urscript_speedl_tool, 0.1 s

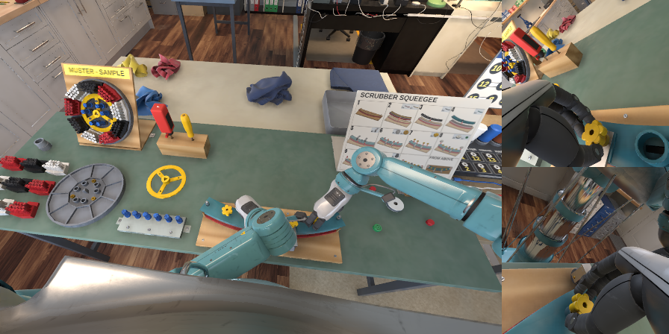R 202 590 222, -3 100 -2, -83 -4 -56, 25, tips 15 27 124, 24 65 125, 6 68 126. L -5 591 229, -2 100 3, 57 3 -82, 20, tips 15 -31 123, 24 -69 125, 6 -63 123. Base. Camera 681, 0 82 58, 100 0 0

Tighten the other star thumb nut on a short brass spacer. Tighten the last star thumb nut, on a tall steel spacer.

speedl(in_tool([0.006, 0.007, 0.003, -0.01, -0.04, 0.95]), a=5) # right
rq_move(243) # right
set_thumb([0.008, 0.055, -0.024]) # right
set_index([-0.001, -0.031, -0.012]) # right
set_middle([0.000, -0.031, -0.017]) # right
speedl(in_tool([0.003, -0.008, 0.002, 0.00, 0.05, 0.96]), a=5) # left
rq_move(244) # left
set_thumb([0.000, 0.000, 0.000]) # left
set_index([0.001, 0.016, -0.005]) # left
set_middle([0.000, 0.000, 0.000]) # left
set_base([0.000, 0.000, 0.00])
